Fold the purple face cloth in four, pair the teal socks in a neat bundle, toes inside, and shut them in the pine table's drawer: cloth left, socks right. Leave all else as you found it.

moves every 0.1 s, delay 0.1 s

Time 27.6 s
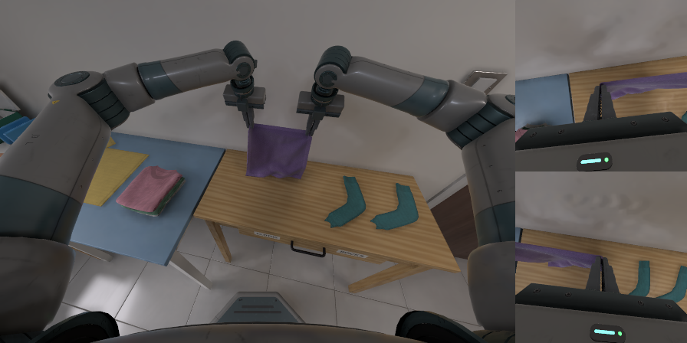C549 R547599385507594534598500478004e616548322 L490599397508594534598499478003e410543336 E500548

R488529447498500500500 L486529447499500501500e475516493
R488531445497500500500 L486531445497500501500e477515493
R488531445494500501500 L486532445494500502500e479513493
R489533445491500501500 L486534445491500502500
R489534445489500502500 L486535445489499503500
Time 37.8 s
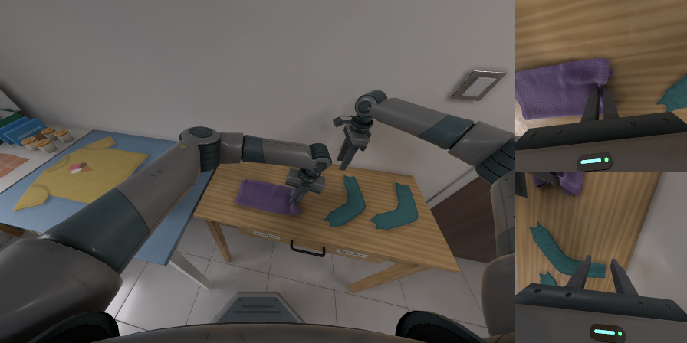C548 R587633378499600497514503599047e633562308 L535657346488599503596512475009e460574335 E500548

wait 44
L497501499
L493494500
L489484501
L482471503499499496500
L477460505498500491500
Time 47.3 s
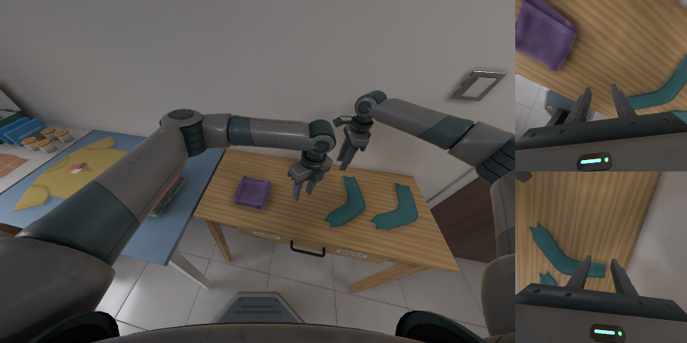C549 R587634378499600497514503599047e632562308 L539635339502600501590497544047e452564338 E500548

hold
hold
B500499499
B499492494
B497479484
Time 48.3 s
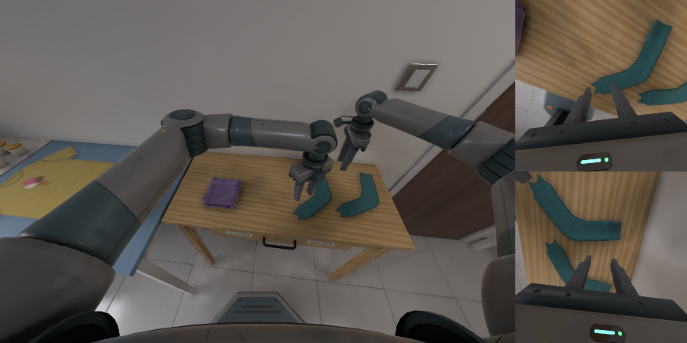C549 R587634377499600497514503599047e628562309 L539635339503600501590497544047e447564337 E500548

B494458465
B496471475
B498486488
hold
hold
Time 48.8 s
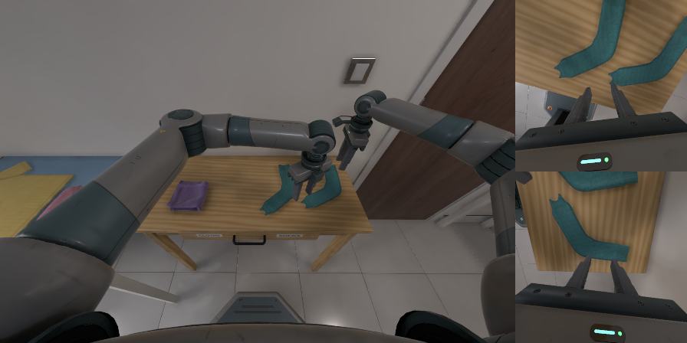C548 R586634378499600497514503599047e630562308 L538635339502600502590497544047e450564338 E500548

hold
hold
hold
hold
hold
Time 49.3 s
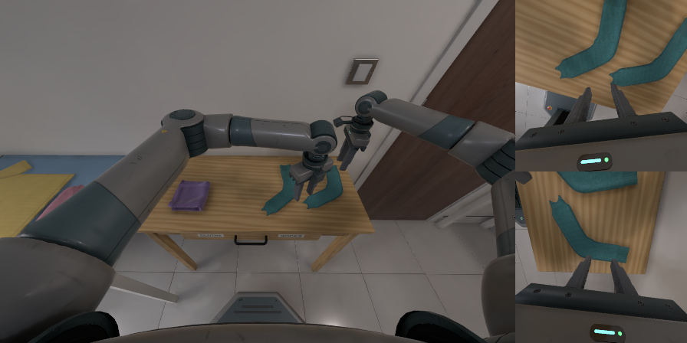C549 R587634378499600497514503599047e632562307 L539635339503600502590497544047e452564338 E500548

hold
hold
hold
hold
hold
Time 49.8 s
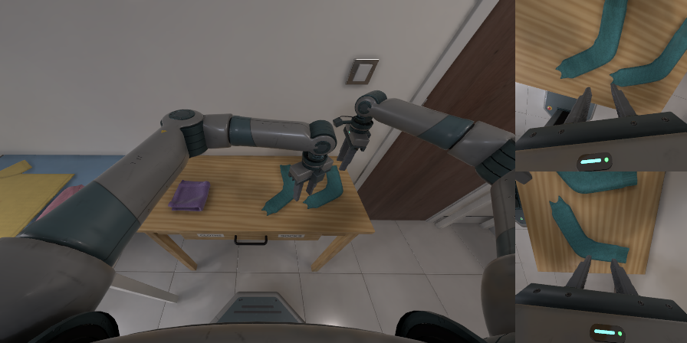C549 R587633378499600497514503599047e633562308 L539635339503600502590497544047e452564338 E500548

hold
R500506507 L506506502
R502515517 L514515505500499500500
R504526527 L524525509
R505533534 L529532511500498500500
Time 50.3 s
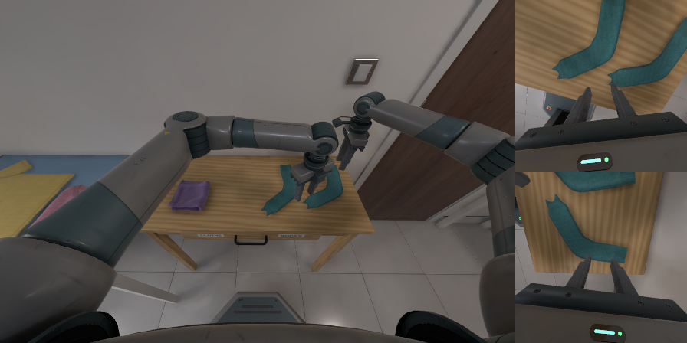C548 R588636381499600497514504599047e632563309 L542637340503600501590497544047e454565338 E500548

R505537535 L531536512500498499500
R504539533 L528538510501498499500
R503538526 L521537508
R502535519501500499500 L515533505
R501530511 L509527503
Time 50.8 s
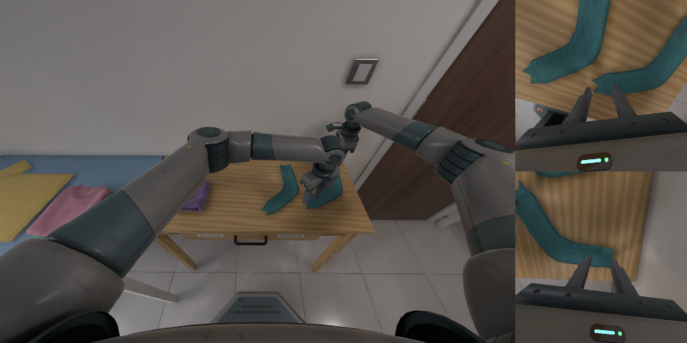C549 R590651393499600496514504599047e621570316 L552652344503600501589497546047e466573333 E500548

R500523505501500499490 L504521501501500499490e508511495
R498515499500500500500 L503513501
R498507495499500500489 L504507502501500498490
R498502492498500500500 L506503503501500497500
R498502490496500500490 L507503503502500496490
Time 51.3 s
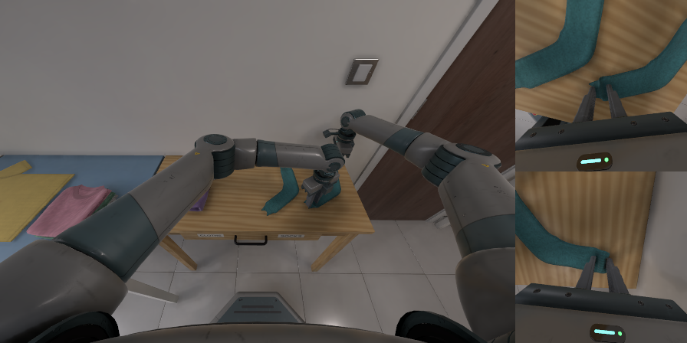C549 R590658395499600496515504599026e617575318 L555658345504600502589496546027e469578332 E500548

R498502490494500501500 L507503503503500495500
R498502490493500501500 L507503503503500494497
R499502492494500501500 L505503502503500494500
hold
L501503501
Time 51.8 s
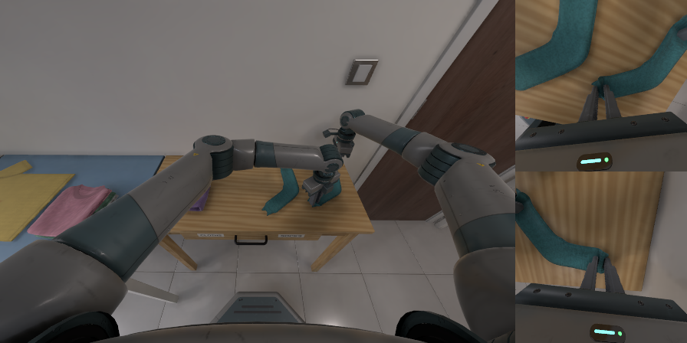C548 R590658393498599489514511598016e616575320 L558658347510599505588489546014e468579332 E500548

R499503497499500500492 L500503500501499499493
R499503497499500500492 L500503500501499500493
R499502497499500500495 L500503500500500500495
hold
R500501498 L500501500500500499500
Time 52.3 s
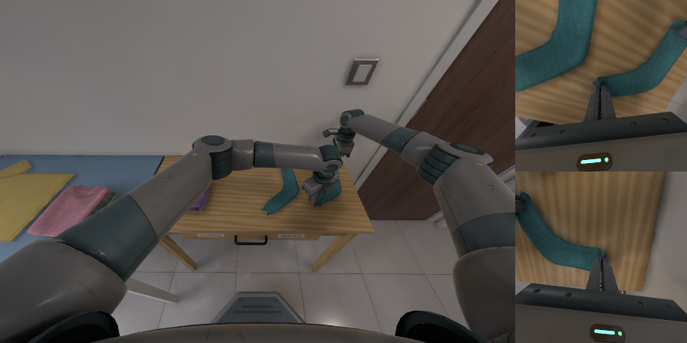C548 R589658392498599488514512598003e615575320 L558658347510599505588488546003e468579332 E500548

R500492498 L499494500
R500481498e502488501 L499485500
R499465498 L499470500
R497451498501499500500 L498458499500499500500
R492445497501497500500 L496450497500498501500e499470507
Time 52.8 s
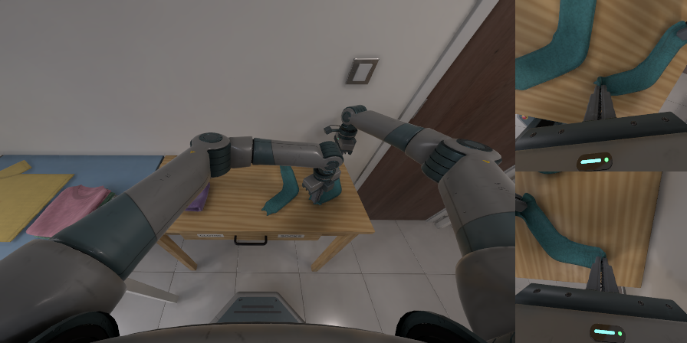C549 R589653392498599488514512598003e616572319 L558653347511599506588487546003e466577332 E500548

R486445497501495500500 L492449496500496501500
R472457496501494500500 L482456493499494501500
R459471496501494500500e488488510 L470466491499493501500
R447485495501493500500e481493514 L459478487499493502500
R442493494501493500500 L452489486499493502500
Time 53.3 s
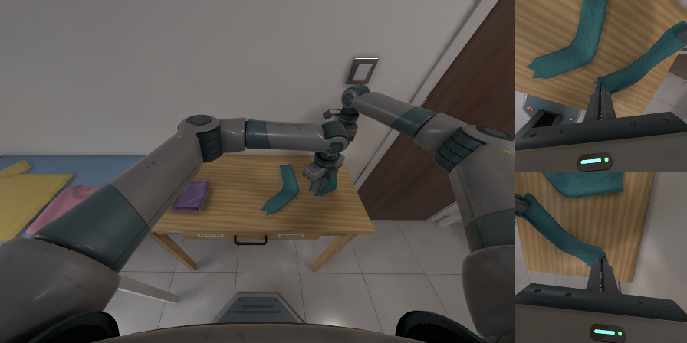C549 R581636391499599490508510599003e617564320 L552636345510599506585489552003e462566336 E500548

R441498494501493500500 L450496484499493502500
R441500494502493500500 L449500484498493502500
R442501494502493500500 L449504484498494502500
R442503494502492500500 L449508486498494502500e456504502
R443509496501493501500 L453516490499493501500e459508500
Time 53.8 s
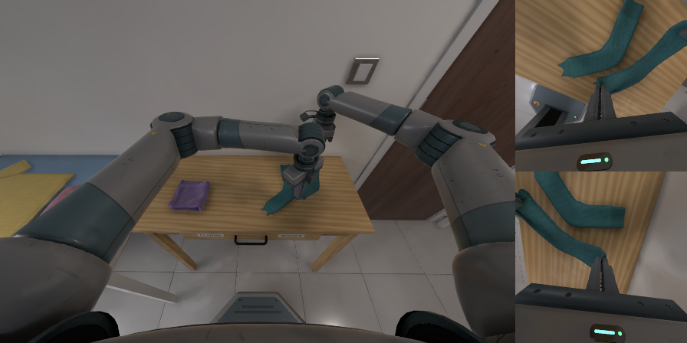C549 R559635389500600492499508600003e609564325 L533635339507600505580491559003e445566338 E500548

R447518499501493501500 L457524494499493501500e463513498
R454530503501495500500 L464533500
R463538506501496500500 L470537504499497501500
R470539507 L475536506
R475536507 L479531506
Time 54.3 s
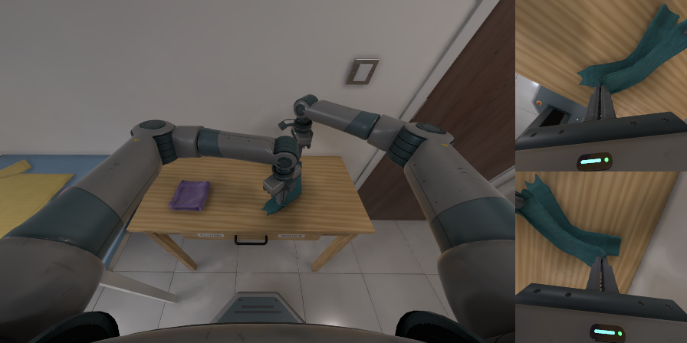C549 R540645390501600492491508599003e597569330 L519646339506600504576493565003e432571338 E500548

R479529506 L482525506
R483522505 L486518504
R489513503 L490511503
L494505501
hold
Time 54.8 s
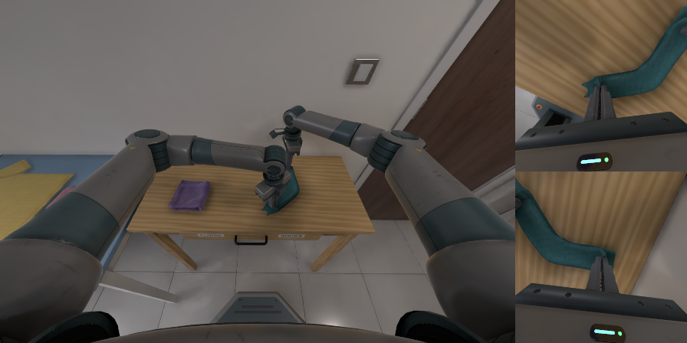C549 R533655392501600493490507599003e588575332 L513655341505600504576493565003e425577336 E500548

hold
hold
L500499499
hold
L501499499
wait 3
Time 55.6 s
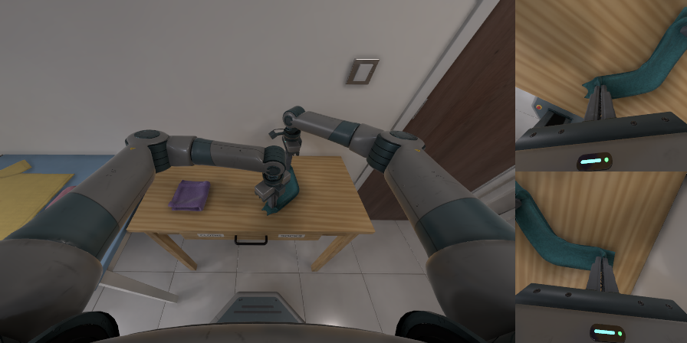C549 R533655393501600493490507599003e587576332 L513655341505600504576493565003e425577336 E500548

hold
R500499502500500500540 L498499498500500500540
R499499505500500500540 L495499495500500500540
R499498509501500500528 L492498492500500500539
R498495511502500500500e489494504 L489495490
R498482508 L489482492
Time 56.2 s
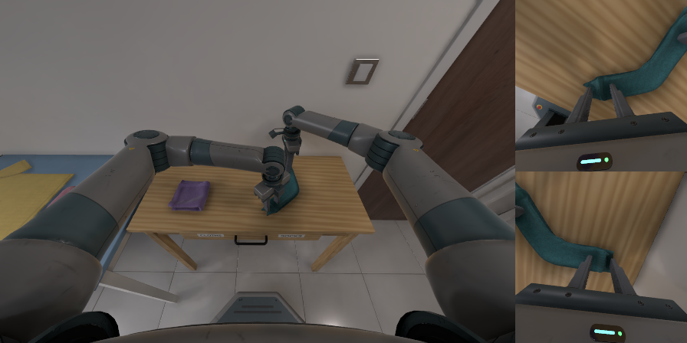C549 R533655394500600493490507599043e586576333 L512655340505600504576493565045e424577336 E500548

R498468501502501500500 L488467495500501500500
R496452490502503499500 L485452498500506500500e484468504
R494445478502507499500 L478444499500513501500
R487449464503515499500 L465446500500521502500
R481460450504523498500 L453453500500528502500
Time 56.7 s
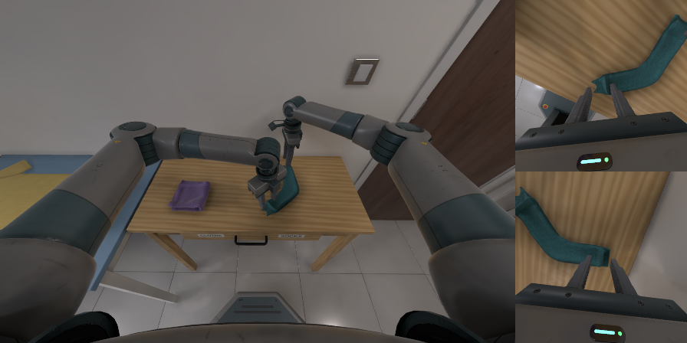C549 R532644394501600496493504600046e589569333 L507643338506600504579493561045e419569336 E500548

R476474440505529498500e520491494 L442467500499532502500
R473486434506532497515 L435477501499534502500
R472495431506534497500 L431485501499535502500
R472502430505534498500 L430489501500535503483
R473508431505533498500 L430490501500535503500e439488471
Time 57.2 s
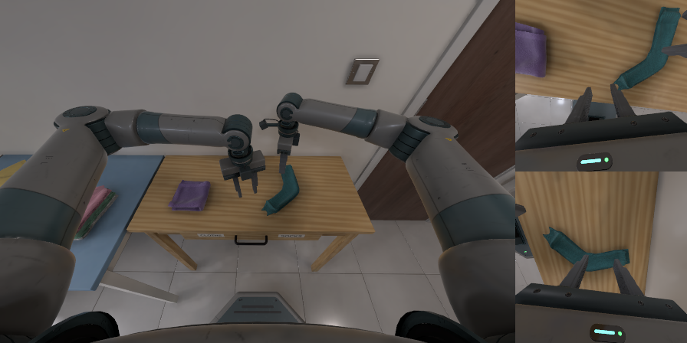C549 R524633373504600503529496596061e597565331 L486630339505600502597495524045e398559332 E500548

R475512433505532498500 L431491501500535503500e442486469
R477514439505529498500 L432491501499534503500
R479513446504526499500 L435492501499533503500
R483510456503521499500 L441492501500530502500
R487508465502517499500 L448493500500526502500
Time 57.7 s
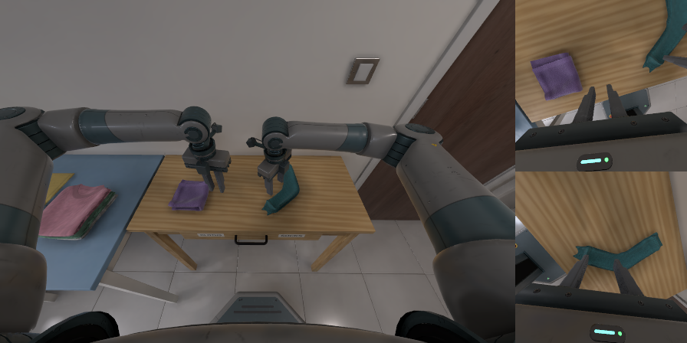C549 R514636348509599508565488575061e593571332 L459626340502600500598498478028e375553320 E500548

R492505477501511499500 L458494500500522502500
L467494500500517502500
L480496500500511501500
L490497500500506501500
hold
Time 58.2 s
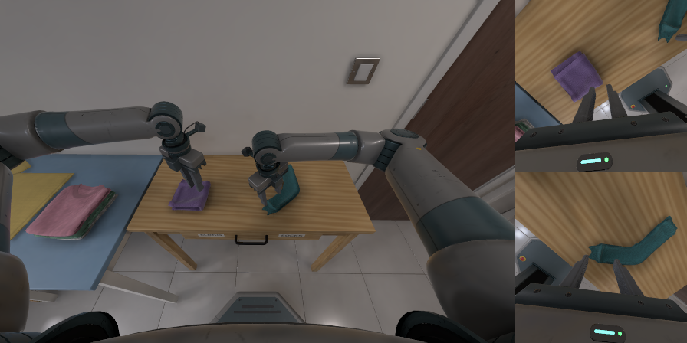C548 R511639339511599509575486564061e588574333 L443624341501600500587499451028e363552310 E500548

L500499499
hold
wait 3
R502499499
hold
hold
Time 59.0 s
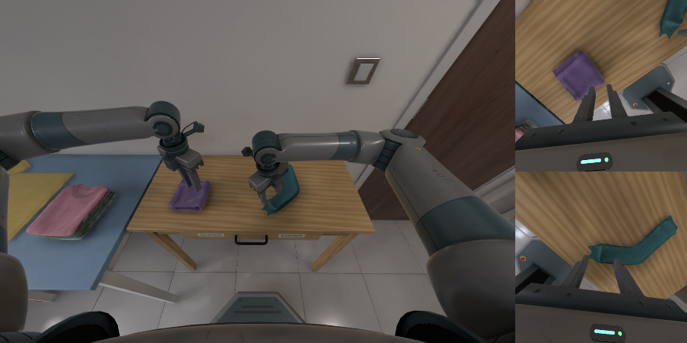C549 R511639339511599509575486564061e588574333 L441624341500600500586500449028e363552309 E500548

hold
hold
R501509499499500502500
R501520498498500503500
R501532497497500505500 L502499499
R500538497496500505500e511521490 L502499499
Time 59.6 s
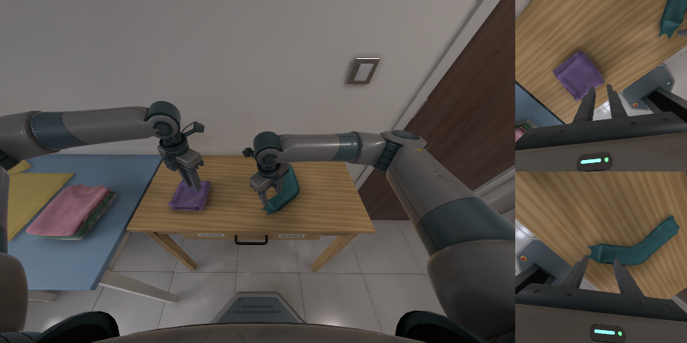C548 R511641339510599508575488564061e589576332 L441624341500600500586500449028e363552309 E500548

R500538498496500505500e509521490
R501534499
R501527499
R501520499500500501489
R502513500
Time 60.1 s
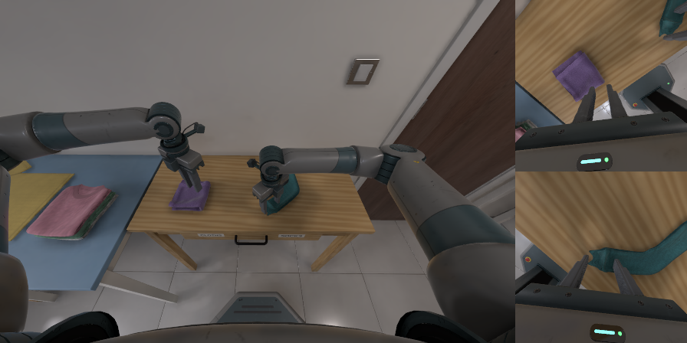C549 R511655339505600503576495565061e592584329 L442624341500600500586500449028e363552310 E500548

R504507502501500500488
R506504504501500499500
R508504505502500498490
R509504506503500497500
R509504505503500496490
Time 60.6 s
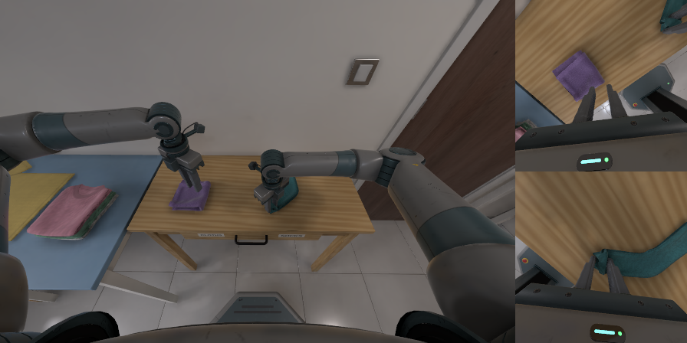C548 R512658340505600504576493565028e593586328 L442624341500600500586500449028e363552310 E500548

R509504505504500495490
R508504505504500494491
R507504504504500495491
R505504502502500497495
hold
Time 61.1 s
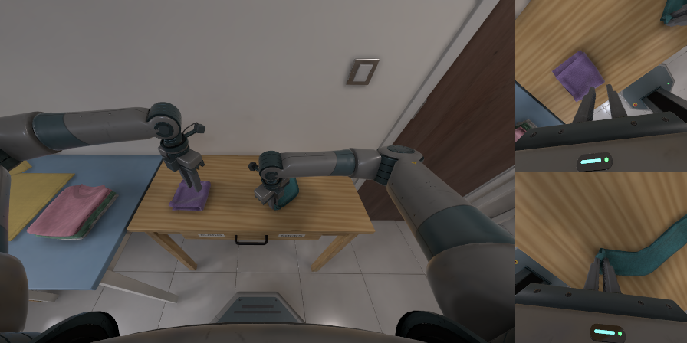C548 R514658342511599509575486564008e591585329 L442624341500600500586500449028e363552310 E500548

R503504500
hold
R503502499
R505494501498498502500
R509483505494496505500
R515472512488491509500
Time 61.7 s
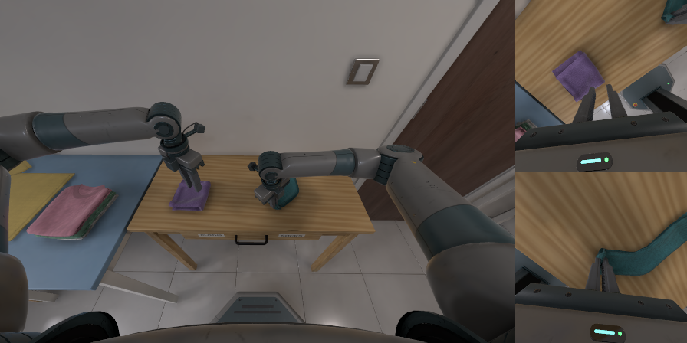C548 R515657343511599509574485565005e592584329 L442624341500600500586500449028e363552310 E500548

R520464519482486514500
R526469527478483517500
R530479533477482519500
R529495535478482519500
R526507532480483518500
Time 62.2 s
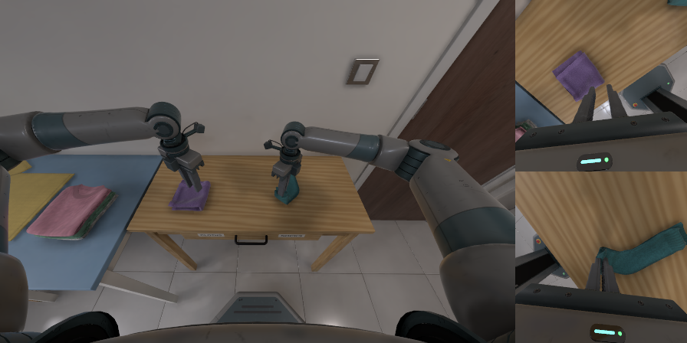C548 R524647352493599484561517578005e604578326 L442624341500600500586500449028e363552310 E500548

R519515525484486515500
R513516517488489511530
R507510510493493507500
R505501507
R506494510
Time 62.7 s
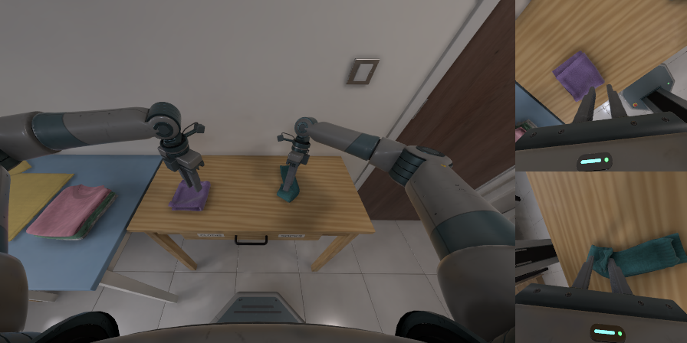C549 R530652360481591463543542580035e603582325 L442624341500600500586500449028e363552309 E500548

R509491515
R513488522500500500500
R515485527501499500500
R511478527506492499500
R506473524511483498500e489475511
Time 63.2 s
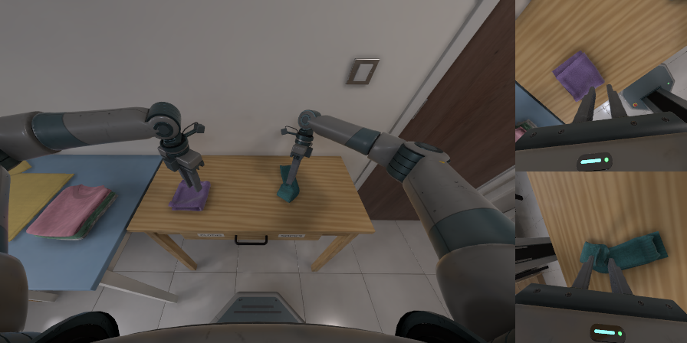C549 R534648368480591463542542581035e601580326 L442624341500600500586500449028e363552309 E500548

R501470524516476496500
R499472526518473496526
R498480531519472496500
R498487535519472496500
R499495537518474496500
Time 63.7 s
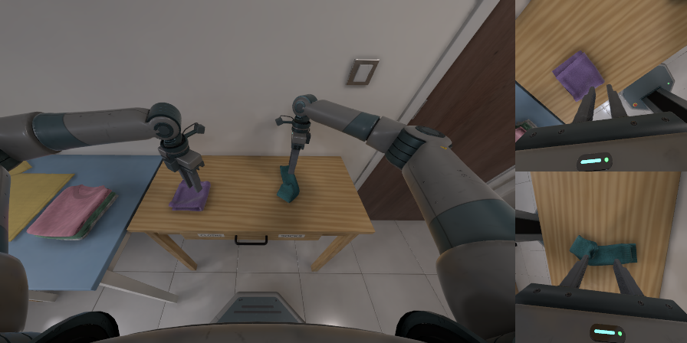C549 R535639379494597478514522596061e598571330 L442625341500600500586500449028e363552310 E500548

R499500537516478497500
R498503534511485498500
R499504529
R499503519
hold
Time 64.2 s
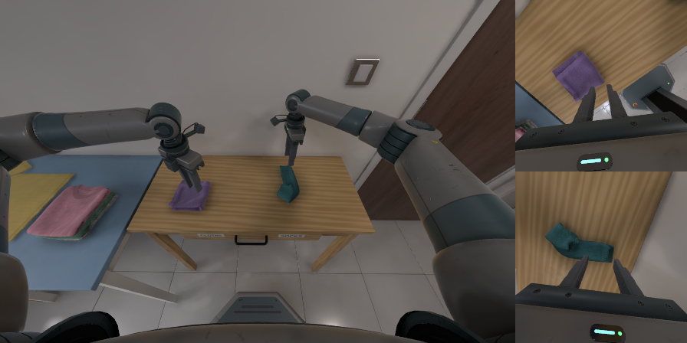C549 R534639392500600494491506599061e592568333 L442625341500600500586500449028e363552309 E500548

hold
hold
hold
R501509499
R501520499
R501532498
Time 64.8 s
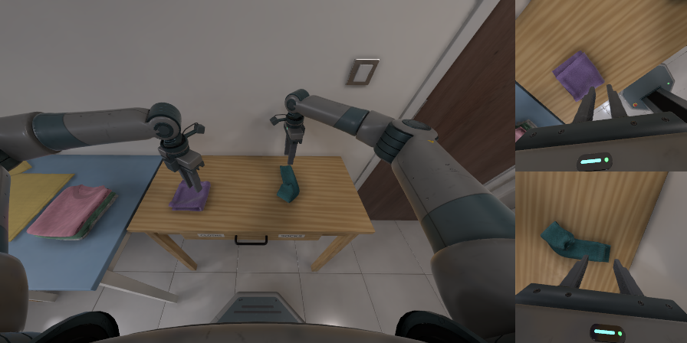C549 R534640394501600495491505599061e590568333 L442625341500600500586500449028e363552309 E500548

R501538498e494518498
R501537497
R501533498
R501526498
R501520498501500500488
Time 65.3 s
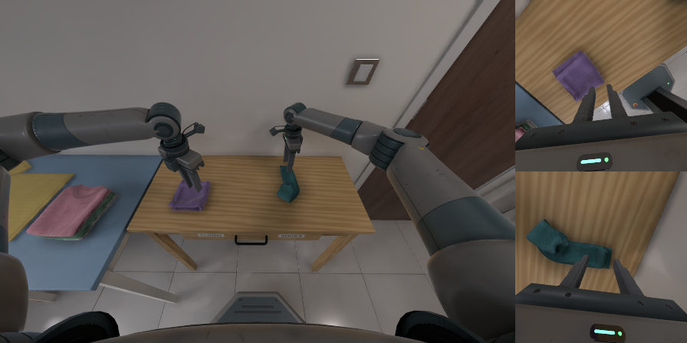C549 R534653393501600494491506599061e589574333 L442624341500600500586500449028e363552309 E500548

R501513496500500500500
R501508494500500500477
R501504492498500500500
R502504490497500500489
R502504489496500500500
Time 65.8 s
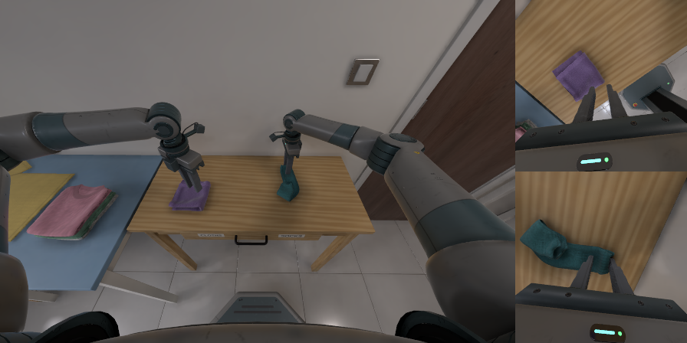C548 R534658393501600494491506599038e588577332 L442624341500600500586500449028e363552310 E500548

R502504489495500500490
R502504488493500499500
R502504489493500499492
R501504491494500499492
R501504494496500500495
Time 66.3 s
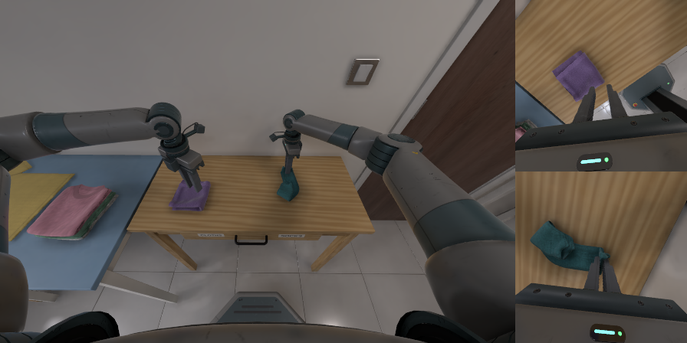C548 R534658390501599488491512599008e587578333 L442624341500600500586500449028e363552310 E500548

hold
hold
hold
R501503497
R502495494502501499500
R502485491505503498500
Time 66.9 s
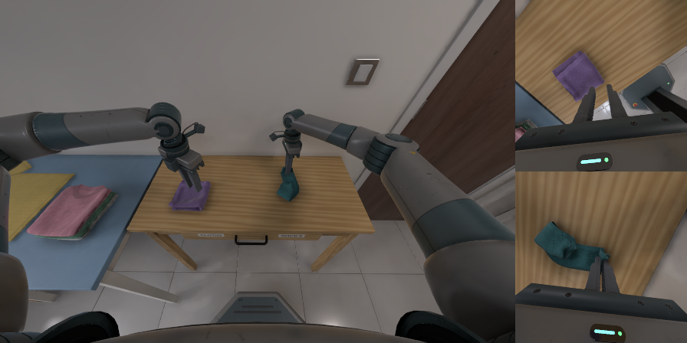C548 R534658389501599485491515598005e586578333 L442624341500600500586500449028e363552310 E500548

R502473487512507497500
R501463483519512496500
R500462476524515495500e543481487
R498467469527517495500e536484488
R496475462528518495500
